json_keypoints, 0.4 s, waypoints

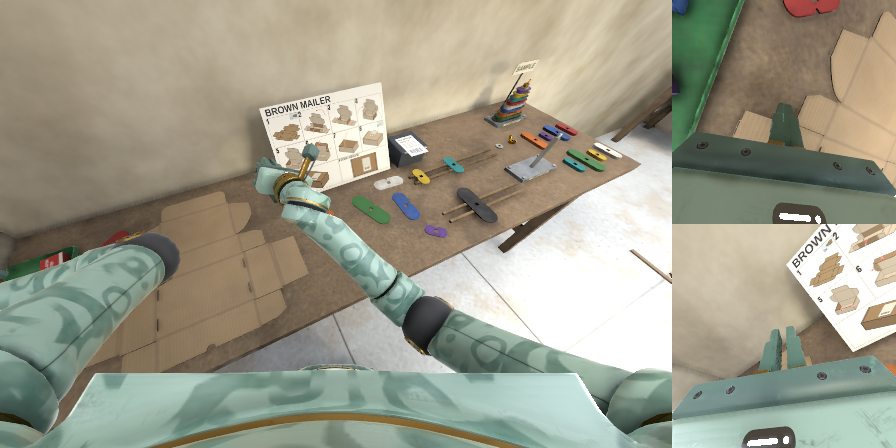R 559 161 253, 83 52 -20, 36 -77 -52, 8. L 318 606 48, 47 8 -88, 58 -78 24, 0. Base. Head 0 54. Camera 131 0 605, 58 0 -81, 0 -100 0
{"right": {"points": [459.5, 99.0, 276.7, 554.3, 172.2, 260.5, 564.5, 150.2, 245.6]}, "left": {"points": [262.2, 596.6, 153.4, 324.0, 598.5, 50.0, 312.4, 614.1, 45.3]}, "base": [0.0, 0.0, 0.000], "head": [0.000, 0.951]}

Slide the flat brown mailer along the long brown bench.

{"right": {"points": [443.2, 109.1, 211.7, 507.3, 171.1, 130.7, 508.7, 153.2, 120.7]}, "left": {"points": [262.5, 596.6, 153.6, 324.2, 598.5, 50.2, 312.6, 614.1, 45.5]}, "head": [0.002, 0.951]}
